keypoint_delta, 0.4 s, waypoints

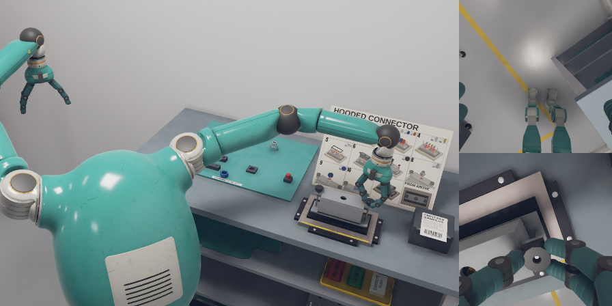R 482 910 1144, -1 100 -1, 75 0 -66, 17, tips 0 -18 145, 12 16 146, -12 16 146. L -612 758 1429, 0 100 0, 89 0 46, 126, tips 0 75 145, 12 -74 147, -12 -74 147. Base. Camera 1031, 2 55 84, 100 -4 0

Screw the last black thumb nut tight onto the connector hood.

R501499500520500497478500505t500520491i500485494m500484494 L500500500
